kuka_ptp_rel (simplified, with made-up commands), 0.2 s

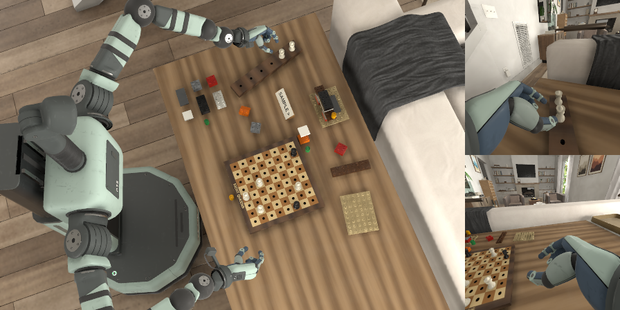R joints 119 82 53 124 22 14 -21, 509 -241 159, 27 72 -65, 94 -34 1, 18, tips 13 18 104, 13 61 105, 5 36 62, -8 33 55. L joints 120 58 21 85 9 20 10, 620 472 73, 59 -34 -73, -50 -87 0, 18, tips 12 -18 104, 13 -61 106, 5 -37 62, -9 -33 55. Torso joints 588. Base. Camera 595 -526 1868, -7 32 -94, 99 -5 -9

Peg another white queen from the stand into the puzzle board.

R: PTP_REL {A1 0.05, A2 0.07, A3 0.02, A4 0.11, A5 0.06, A6 0.05, A7 0.00}
R: GRIP(17.9)
L: PTP_REL {A1 -3.88, A2 -2.85, A3 1.57, A4 -2.81, A5 -0.69, A6 0.02, A7 2.14}
